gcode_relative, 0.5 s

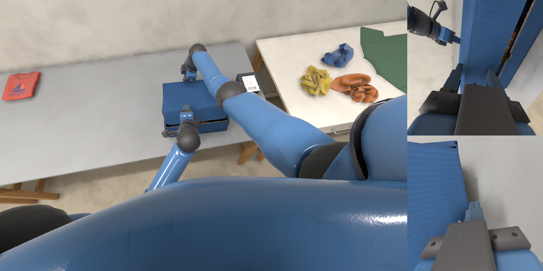R 744 -46 915, 23 30 -93, 97 -7 22, 0. L 474 -19 1001, 81 -6 -58, -58 4 -82, 57. Base. Camera 87 -12 1629, 39 -8 -92, -20 -98 0

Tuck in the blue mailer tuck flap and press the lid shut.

T1 G91 G1 X0.0 Y0.0 Z0.0 A0.0 B0.0 C0.0 S5.4
T2 G91 G1 X5.4 Y-0.1 Z-1.6 A0.6 B2.6 C0.3 S56.8
